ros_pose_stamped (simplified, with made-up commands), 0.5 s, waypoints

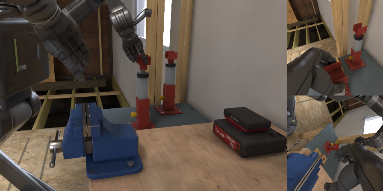R 389 -269 379, 46 21 -86, -47 88 -4, 68, tips 15 6 124, 21 88 125, 4 88 125, -13 89 122, -27 89 109. L 465 227 329, 45 20 -87, 37 -93 -2, 43, tips 15 -16 124, 21 -74 126, 4 -74 125, -12 -74 122, -28 -70 109. Base. Camera 613 -753 501, -14 94 -32, 99 15 2
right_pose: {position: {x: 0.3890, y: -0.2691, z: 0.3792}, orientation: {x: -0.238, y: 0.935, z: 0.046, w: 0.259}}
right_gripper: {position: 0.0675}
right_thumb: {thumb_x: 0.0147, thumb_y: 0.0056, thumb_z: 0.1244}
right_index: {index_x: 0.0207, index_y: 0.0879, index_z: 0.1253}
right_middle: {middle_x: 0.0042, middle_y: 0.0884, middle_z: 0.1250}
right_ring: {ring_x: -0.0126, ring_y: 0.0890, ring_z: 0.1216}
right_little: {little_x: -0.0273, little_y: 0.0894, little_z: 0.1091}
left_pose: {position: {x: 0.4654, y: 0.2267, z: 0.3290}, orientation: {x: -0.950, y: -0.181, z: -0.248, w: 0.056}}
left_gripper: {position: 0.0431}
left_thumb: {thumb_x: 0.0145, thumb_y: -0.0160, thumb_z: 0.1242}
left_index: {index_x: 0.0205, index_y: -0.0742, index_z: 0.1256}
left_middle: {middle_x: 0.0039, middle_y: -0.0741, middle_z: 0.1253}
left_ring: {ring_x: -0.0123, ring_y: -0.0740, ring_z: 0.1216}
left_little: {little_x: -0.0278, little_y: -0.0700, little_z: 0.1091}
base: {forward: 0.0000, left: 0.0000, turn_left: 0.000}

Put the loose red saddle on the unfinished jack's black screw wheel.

right_pose: {position: {x: 0.3890, y: -0.2688, z: 0.3793}, orientation: {x: -0.238, y: 0.935, z: 0.046, w: 0.260}}
right_gripper: {position: 0.0679}
right_thumb: {thumb_x: 0.0147, thumb_y: 0.0055, thumb_z: 0.1243}
right_index: {index_x: 0.0204, index_y: 0.0886, index_z: 0.1255}
right_middle: {middle_x: 0.0041, middle_y: 0.0882, middle_z: 0.1250}
right_ring: {ring_x: -0.0126, ring_y: 0.0888, ring_z: 0.1217}
right_little: {little_x: -0.0277, little_y: 0.0908, little_z: 0.1085}
left_pose: {position: {x: 0.4644, y: 0.2265, z: 0.3168}, orientation: {x: -0.950, y: -0.181, z: -0.248, w: 0.056}}
left_gripper: {position: 0.0281}
left_thumb: {thumb_x: 0.0151, thumb_y: -0.0330, thumb_z: 0.1213}
left_index: {index_x: 0.0212, index_y: -0.0654, index_z: 0.1235}
left_middle: {middle_x: 0.0044, middle_y: -0.0684, middle_z: 0.1243}
left_ring: {ring_x: -0.0125, ring_y: -0.0712, ring_z: 0.1207}
left_little: {little_x: -0.0277, little_y: -0.0699, little_z: 0.1090}
base: {forward: 0.0000, left: 0.0001, turn_left: -0.001}
